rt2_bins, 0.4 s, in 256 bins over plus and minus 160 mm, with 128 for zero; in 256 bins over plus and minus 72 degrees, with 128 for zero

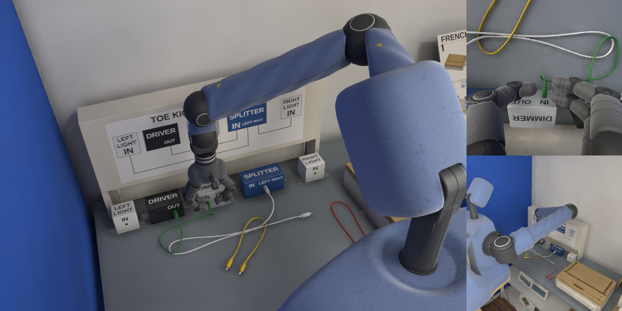R 764 32 66, 2 1 -100, 13 99 1, 23, tips 0 -24 159, 15 22 160, -15 22 160. Base. Camera -168 310 1030, 73 -28 -63, -40 -91 -6

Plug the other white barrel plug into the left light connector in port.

0 94 85 145 141 111 97 217 128 128 128 128 128 128 128 128 128 128 128 128
